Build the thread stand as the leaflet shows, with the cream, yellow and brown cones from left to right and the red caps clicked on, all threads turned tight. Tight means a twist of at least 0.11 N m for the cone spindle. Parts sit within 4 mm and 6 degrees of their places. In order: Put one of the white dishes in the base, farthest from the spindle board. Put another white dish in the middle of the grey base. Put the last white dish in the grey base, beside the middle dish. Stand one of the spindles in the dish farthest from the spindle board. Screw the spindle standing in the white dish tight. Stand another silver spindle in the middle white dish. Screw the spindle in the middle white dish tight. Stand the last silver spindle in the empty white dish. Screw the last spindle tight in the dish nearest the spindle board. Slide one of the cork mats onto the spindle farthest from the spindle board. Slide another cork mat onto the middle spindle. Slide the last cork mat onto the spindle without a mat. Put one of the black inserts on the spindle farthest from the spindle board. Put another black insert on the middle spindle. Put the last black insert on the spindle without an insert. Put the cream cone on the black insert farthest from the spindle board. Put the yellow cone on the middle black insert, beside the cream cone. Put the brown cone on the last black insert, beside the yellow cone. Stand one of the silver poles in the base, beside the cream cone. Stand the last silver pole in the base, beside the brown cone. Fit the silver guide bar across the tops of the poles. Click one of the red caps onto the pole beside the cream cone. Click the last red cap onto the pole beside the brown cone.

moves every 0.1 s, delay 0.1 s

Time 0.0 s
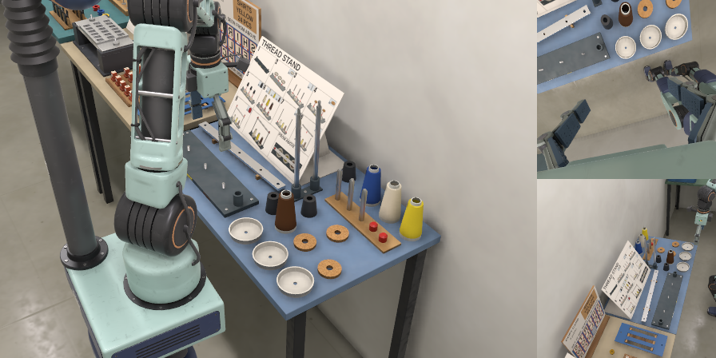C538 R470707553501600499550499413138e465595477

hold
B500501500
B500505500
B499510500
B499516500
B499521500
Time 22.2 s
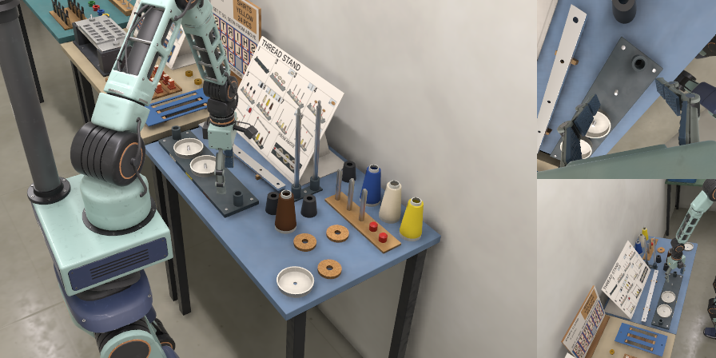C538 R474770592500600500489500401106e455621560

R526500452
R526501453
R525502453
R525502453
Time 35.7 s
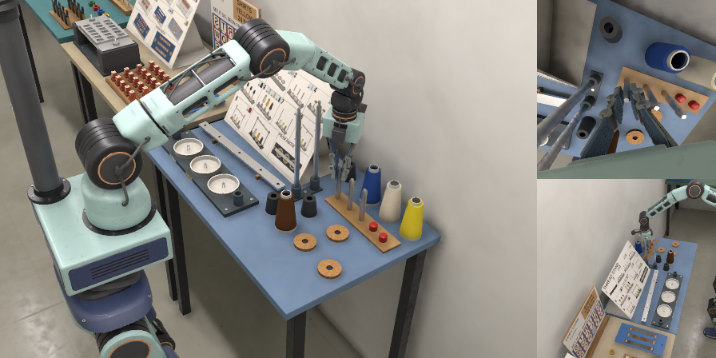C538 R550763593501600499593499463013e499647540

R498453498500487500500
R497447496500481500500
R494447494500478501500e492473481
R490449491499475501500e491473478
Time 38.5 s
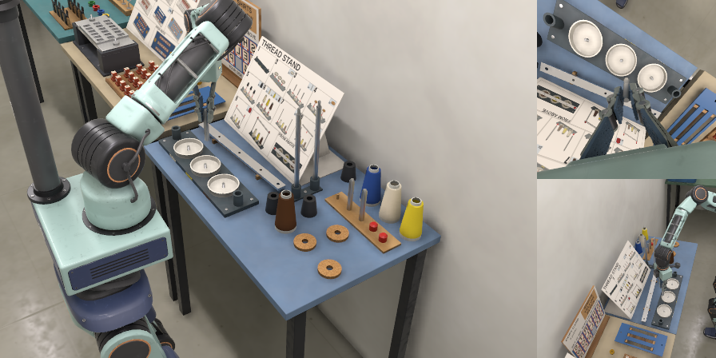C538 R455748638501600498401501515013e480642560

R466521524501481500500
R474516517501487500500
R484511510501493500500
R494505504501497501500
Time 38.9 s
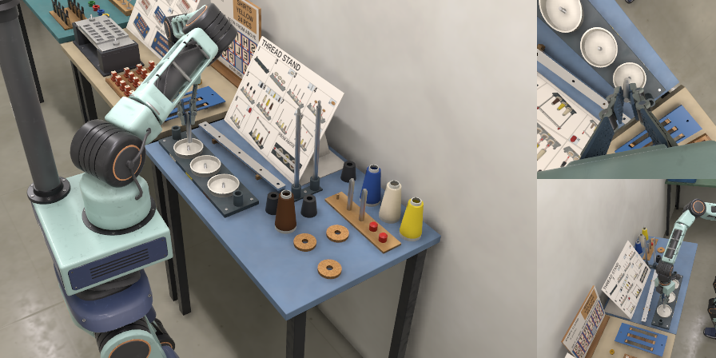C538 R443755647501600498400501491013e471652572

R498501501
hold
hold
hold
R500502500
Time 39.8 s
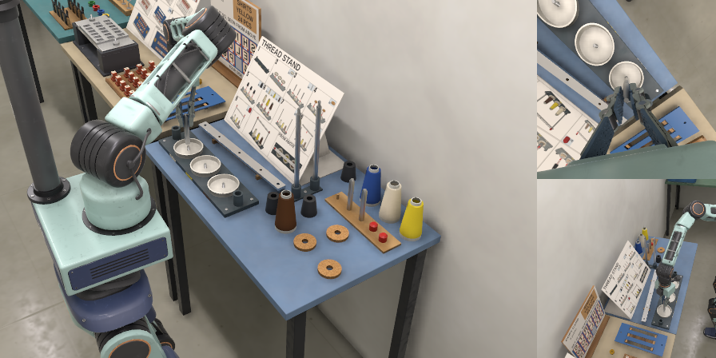C538 R441758648501600499401500488013e471654573

R500505500
R500505500
R499505500
R499506500
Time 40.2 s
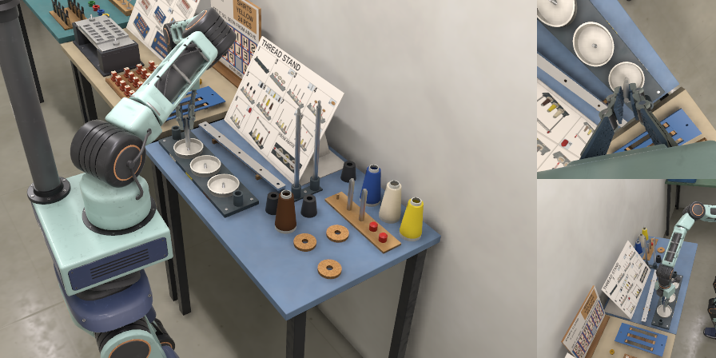C538 R441760648501600499401501488013e470655573

R500505500500500500500
hold
hold
R500501500500523500500
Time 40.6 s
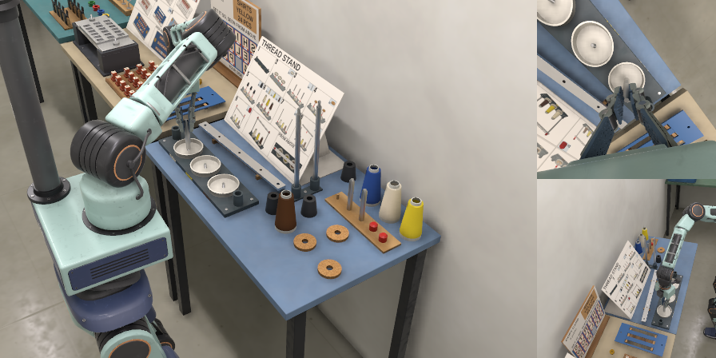C538 R441762648501600500401501488013e470656574

R500501500500545500500e495495501
R500501500500553500500
R500501500500554500500
R500501500500555500500
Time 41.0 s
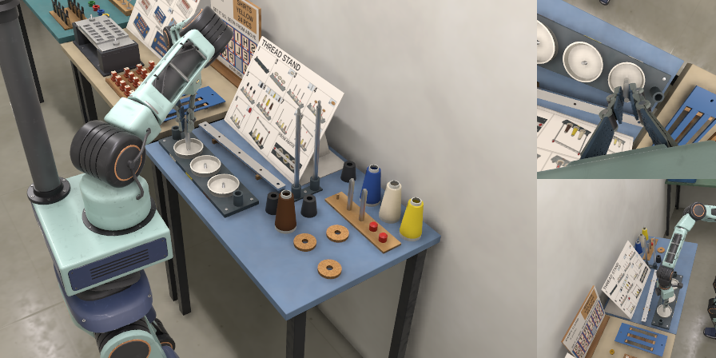C538 R441762648501600500408501540013e468654574

R500501500500555499500
R500501500499554499500
R500501499499554500500
R500501499500554500500e491493502
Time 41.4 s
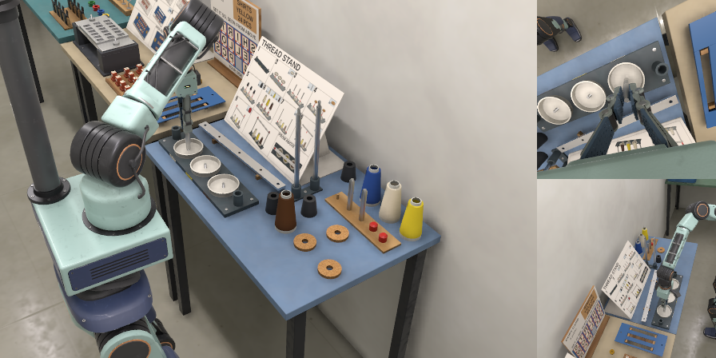C538 R441762648501600500467501594013e463649575

R500501499499555499500
R500501499499554499500
R500501499499553499500
R500501499499554500500
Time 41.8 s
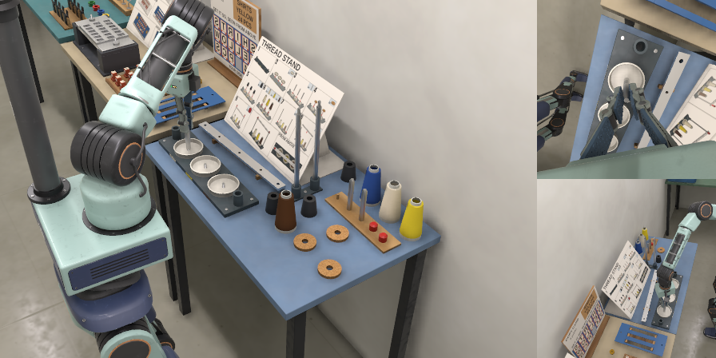C538 R441762648501600500546500589013e458646575

R500501499500554500500
R500501499500554499500
R500501499499555499500
R500501499499554500500
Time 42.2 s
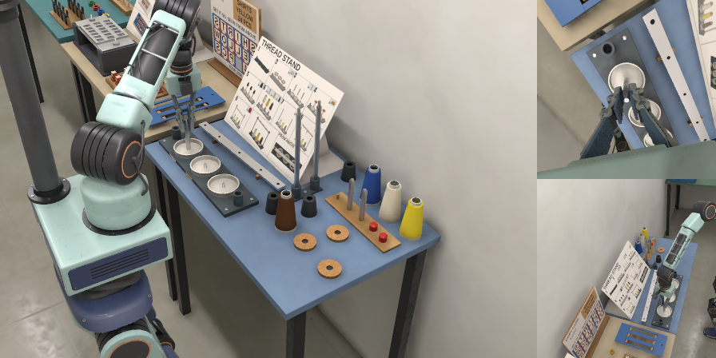C538 R441762648500600500593500537013e452643576

R500501499500554500500
R499501499500554499500
R499501499499554500500e486498502
R499501499499553500500
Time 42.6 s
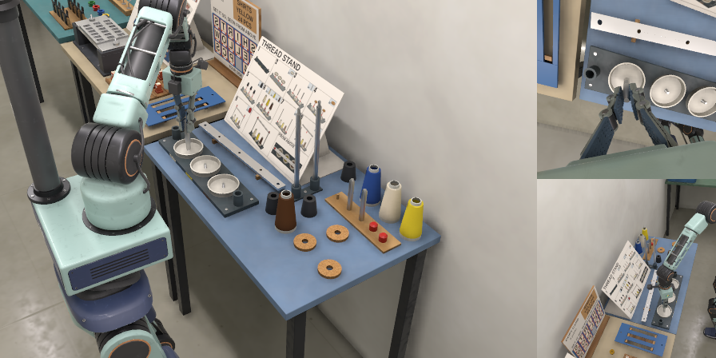C538 R441762648500600500585499448013e445640577

R499501499499554500500
R499501499499554499500
R499501499500554499500
R499501499500553499500
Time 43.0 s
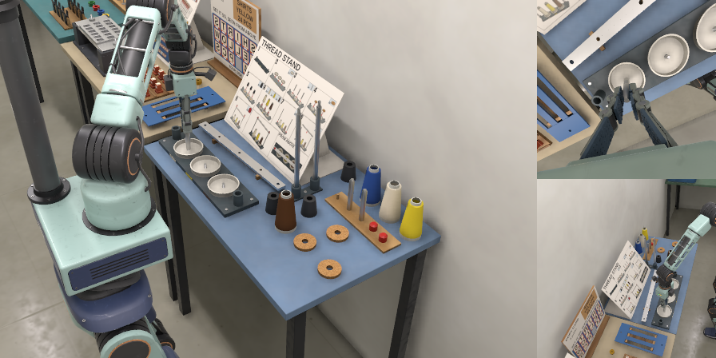C538 R442762647500600499530499405013e438640578

R499500500500554500500
R499500500500554500500
R499500500499554500500
R499500500499553500500
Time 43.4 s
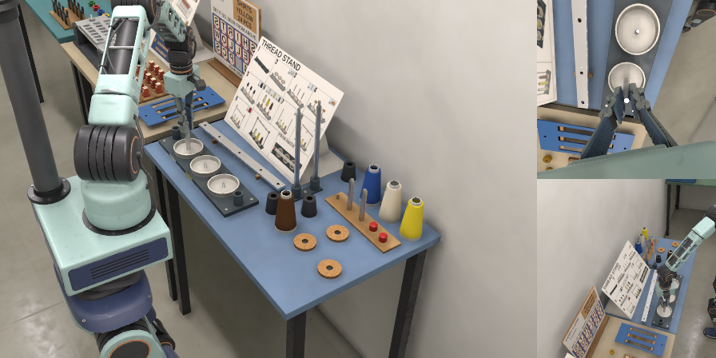C538 R442762647500600500451500413013e430639578

R499500500500554499500
R499500500500554499500
R500500500500550500500
R500500500500532500500e485505502
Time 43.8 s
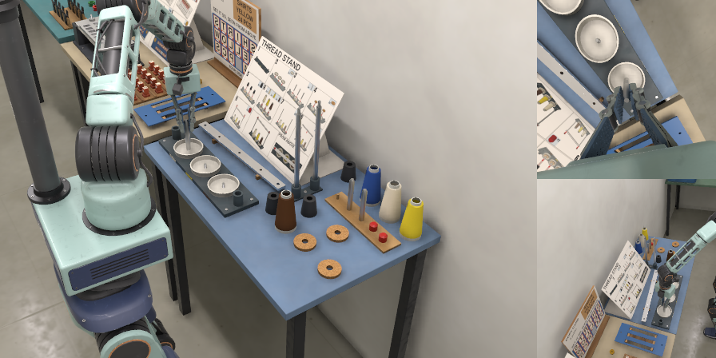C538 R441762647500600500401500485013e423641579

hold
hold
hold
R500500500500498500510
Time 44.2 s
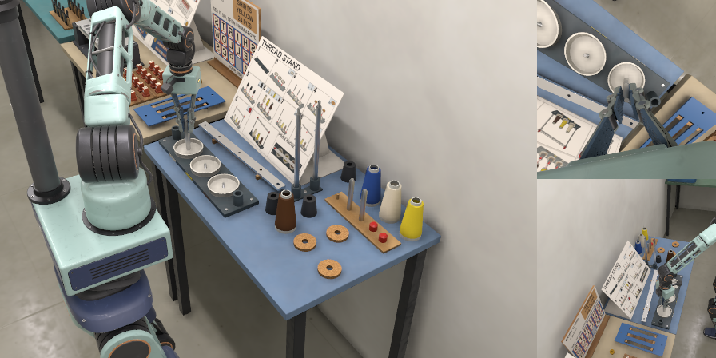C538 R441762647500600500401500513013e419642579

R500500500500493500500
R500500500500475500500
R500501500500456500500
R501500500500448500500
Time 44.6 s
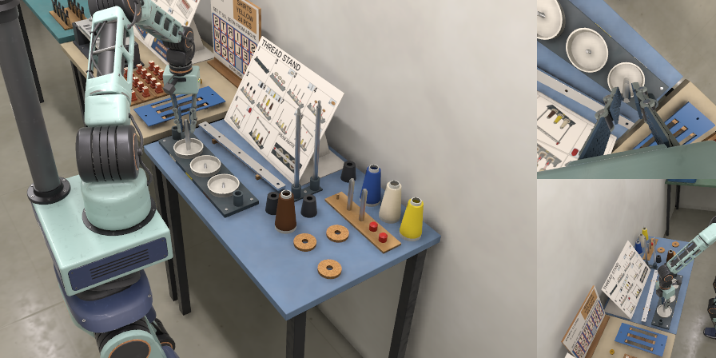C538 R441762647500600500400500496024e420641579

R500500500500448500500
R500500500500446500500
R500500500500447500500
R500500500500447500500
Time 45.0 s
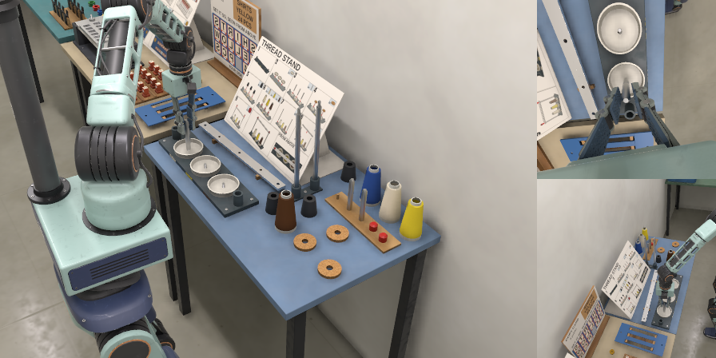C538 R441763647501600499433500426023e427640579

R500500500500447500500
R500500500500447500500
R500500500500446501500
R500500500499447501500
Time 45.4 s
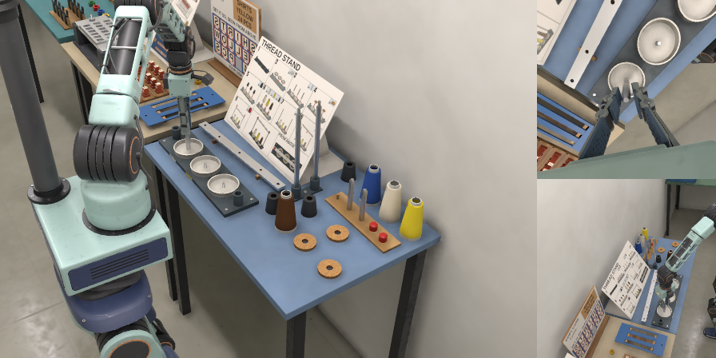C538 R441762647501600499507499400023e434639578

R501500500500447500500
R500500500500446500500
R500500500500446500500
R500501500500447500500
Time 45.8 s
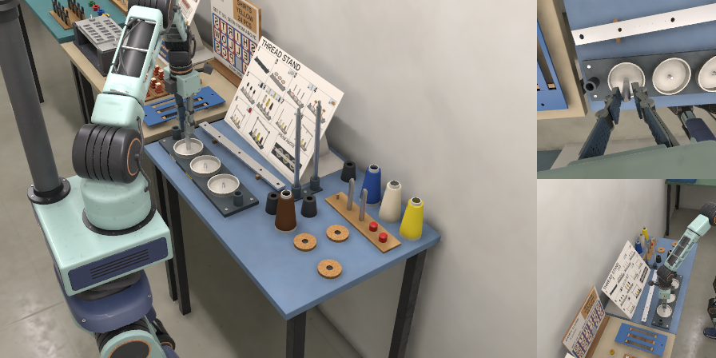C538 R441762647501600499577499436024e441640578

R500500500500446500500
R500500499500446500500
R500500499499447501500
R500501500499446501500
